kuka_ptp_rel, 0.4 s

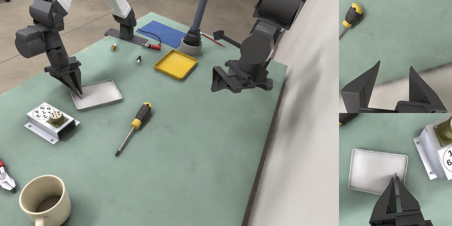R joints -8 34 90 50 66 106, 510 -252 26, 15 38 -91, 93 -37 0, 10. L joints 12 28 59 87 89 52, 428 182 166, 10 -4 -99, -64 76 -10, 75. Camera 974 135 555, -69 -12 -71, -32 94 15

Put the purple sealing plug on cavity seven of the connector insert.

R: PTP_REL {A1 0.00, A2 1.31, A3 -0.43, A4 -0.14, A5 -0.06, A6 0.65}
R: GRIP(9.9)
